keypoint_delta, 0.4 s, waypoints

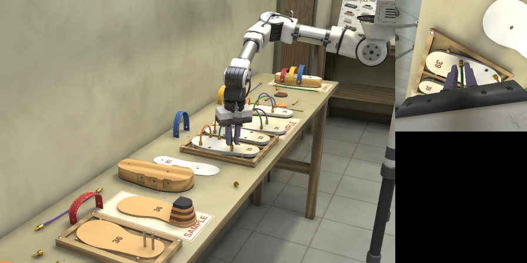R 115 593 1403, -1 99 11, -97 2 -26, 17. Base. Camera 659, 0 37 93, 100 0 0

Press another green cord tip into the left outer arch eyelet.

R497499519489501463521500472 B500500500
